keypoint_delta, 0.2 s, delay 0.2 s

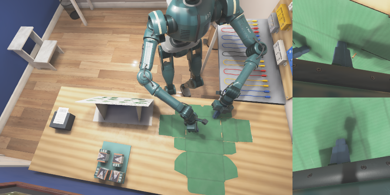R 209 1016 214, 39 88 -27, -22 -20 -96, 0. L 333 1016 297, -29 88 -39, 96 26 -12, 0. Base. Camera 1035, -10 91 40, 99 11 0

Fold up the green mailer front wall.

R491503535503502529505507528 L492501541507508517498506517 B500500500
